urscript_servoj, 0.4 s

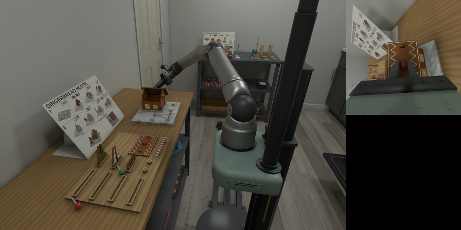R joints 69 59 24 65 38 72 -55, 546 -425 132, 61 57 -55, 2 -71 -71, 21. Torso joints 519. Base. Camera 141 827 620, 20 -86 -47, -98 -22 -2
servoj([1.1968, 1.0220, 0.4216, 1.1321, 0.6565, 1.2560, -0.9622])
rq_move(207)
set_torso([0.519])
set_base([0.000, 0.000, 0.0000])

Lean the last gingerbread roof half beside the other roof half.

servoj([1.2056, 1.0163, 0.4205, 1.1301, 0.6549, 1.2690, -0.9617])
rq_move(177)
